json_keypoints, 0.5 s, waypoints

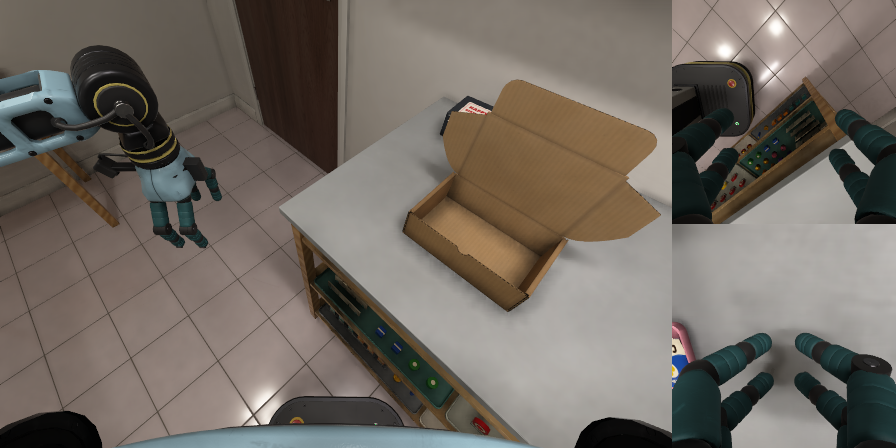R 206 -716 862, -5 -12 -99, 70 71 -12, 17, tips 19 -17 131, 19 16 131, -19 17 131, -19 -17 131. L 414 231 950, 0 -1 -100, 100 0 0, 78, tips 19 48 131, 19 -47 131, -19 -47 131, -19 47 131. Base. Head 1 55. Camera 125 -1 1341, 58 1 -82, 1 -100 0
{"right": {"points": [212.1, -702.3, 980.7, 193.3, -729.6, 863.8, 219.3, -703.2, 859.4], "thumb": [18.5, -17.0, 131.2], "index": [18.6, 16.5, 130.8], "middle": [-18.6, 16.6, 130.7], "ring": [-18.6, -16.9, 130.8]}, "left": {"points": [413.7, 232.2, 1070.4, 463.2, 231.5, 950.6, 364.8, 231.4, 950.3], "thumb": [18.7, 47.6, 131.1], "index": [18.6, -47.0, 131.2], "middle": [-18.6, -47.4, 131.1], "ring": [-18.6, 47.4, 131.2]}, "base": [0.0, 0.0, 0.000], "head": [0.010, 0.954]}

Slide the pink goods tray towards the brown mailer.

{"right": {"points": [168.8, -787.3, 969.5, 144.5, -821.4, 855.4, 170.5, -795.0, 848.2], "index": [18.6, 17.0, 130.8], "middle": [-18.6, 17.2, 130.9], "ring": [-18.6, -17.3, 131.0]}, "left": {"points": [413.9, 232.1, 1070.3, 463.4, 231.5, 950.4, 364.7, 231.4, 950.3], "thumb": [18.7, 47.2, 131.1], "index": [18.6, -46.9, 131.2], "middle": [-18.6, -47.6, 131.5], "ring": [-18.6, 47.3, 131.6]}}
